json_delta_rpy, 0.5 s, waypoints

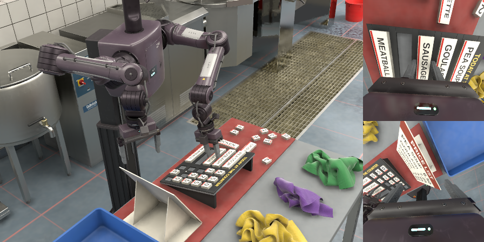R 290 -502 318, 0 0 -100, -68 -73 0, 110. L 425 -126 69, 24 -8 -97, 92 -29 26, 38. Base. Camera 852 -1497 1145, -32 78 -53, 94 35 -6

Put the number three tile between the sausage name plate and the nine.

{"right": {"position": {"x": -0.1, "y": 0.1, "z": 0.0}}, "left": {"position": {"x": 0.9, "y": 9.2, "z": 33.5}, "rotation": {"roll": -0.5, "pitch": 1.1, "yaw": 3.9}, "grip": 0.41}, "base": {"forward": 0.0, "left": -0.2, "turn_left": 0.0}}
